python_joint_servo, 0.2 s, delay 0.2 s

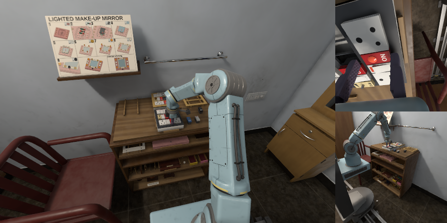R joints 18 41 32 96 -42 59 -82, 598 32 860, 0 1 -100, -100 -1 0, 52. Torso joints 438. Base. Head -11 40. Camera 24 169 1436, 76 -14 -64, -19 -98 0
arm.servo_j([0.308, 0.724, 0.554, 1.674, -0.731, 1.024, -1.424])
arm.gripper.move(0.052)
torso.move(0.438)
base.move(0.000, 0.000, 0.000)
head.move(-0.186, 0.694)

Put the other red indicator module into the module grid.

arm.servo_j([0.253, 0.748, 0.550, 1.567, -0.741, 1.106, -1.443])
head.move(-0.189, 0.694)
